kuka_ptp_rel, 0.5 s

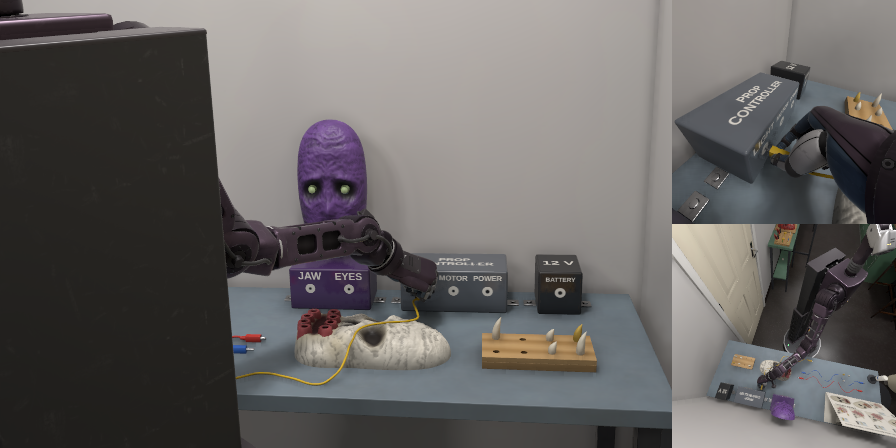R joints 22 23 95 62 -35 -37 63, 171 -713 848, 37 -41 -83, -74 -67 0, 1, tips 13 30 104, 13 48 105, 6 38 54, -9 35 48, -18 35 44. Torso joints 787. Base. Camera -793 289 1390, 73 -62 -28, -66 -75 -5

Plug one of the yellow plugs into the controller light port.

PTP_REL {A1 1.23, A2 0.52, A3 0.44, A4 -1.24, A5 -3.57, A6 0.33, A7 2.76}
GRIP(0.0)
SET_thumb({thumb_x -0.7, thumb_y -3.3, thumb_z 2.9})
SET_index({index_x -1.3, index_y 2.5, index_z 3.3})
